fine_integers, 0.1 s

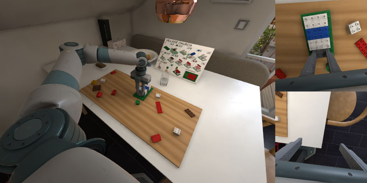R 420 -310 331, 0 0 -100, 0 -100 0, 128. L 558 378 47, 0 0 -100, 11 -99 0, 31. Base. Head 38 43. Camera 119 52 575, 57 45 -69, 62 -78 0
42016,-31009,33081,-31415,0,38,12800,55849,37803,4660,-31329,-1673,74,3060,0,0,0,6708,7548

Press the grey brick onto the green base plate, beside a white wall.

42013,-31030,33076,-31420,0,50,12800,55932,37818,3861,-31332,-1668,41,0,1,0,-1,6700,7548
